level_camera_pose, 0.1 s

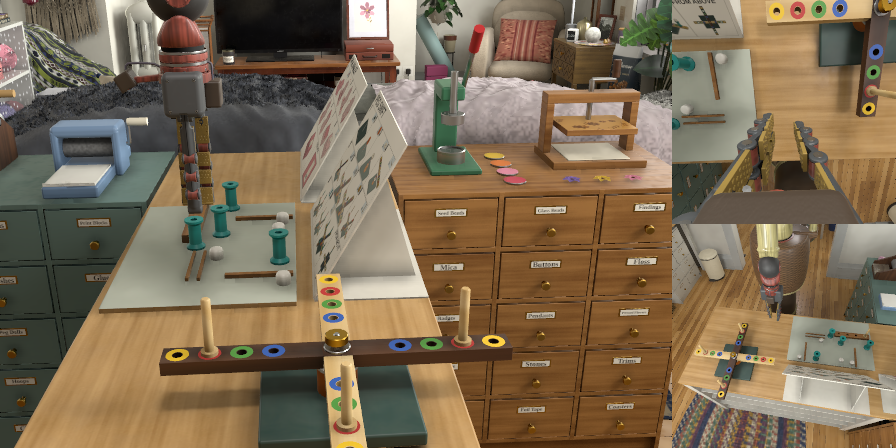R -204 349 1007, 1 100 -1, 6 -1 -100, 27. Base. Camera 574, 0 37 93, 100 1 0
R449587502501600499506499400027 B500500500

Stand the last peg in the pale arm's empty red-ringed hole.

R446589516501600500506500400027
